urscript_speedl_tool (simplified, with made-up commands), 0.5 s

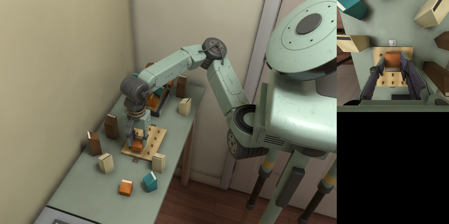R -95 858 740, 0 100 0, -95 0 31, 36. Base. Camera 932, 1 69 72, 100 -2 0

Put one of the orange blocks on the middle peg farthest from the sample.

speedl(in_tool([-0.001, 0.000, 0.045, -0.02, 0.01, 0.02]), a=5)
rq_move(255)
set_base([0.000, 0.000, 0.000])
